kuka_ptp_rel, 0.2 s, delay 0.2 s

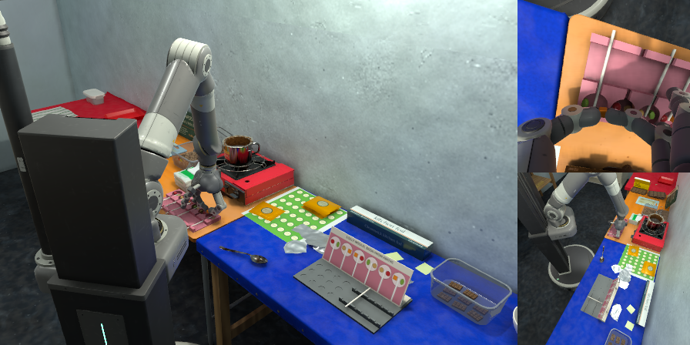R joints 20 39 16 117 -23 29 -65, 538 -30 32, 3 6 -100, 43 90 7, 5, tips 0 -16 157, 30 99 175, 0 12 160, -30 97 176. Torso joints 631. Base. Camera -798 -481 917, 87 17 -46, 18 -98 -1

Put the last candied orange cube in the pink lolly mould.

PTP_REL {A1 0.21, A2 0.05, A3 0.14, A4 0.10, A5 0.09, A6 -0.30, A7 -0.04}
GRIP(0.0)
SET_thumb({thumb_x 0.0, thumb_y -3.3, thumb_z 1.7})
SET_middle({middle_x 0.0, middle_y 4.8, middle_z 2.3})
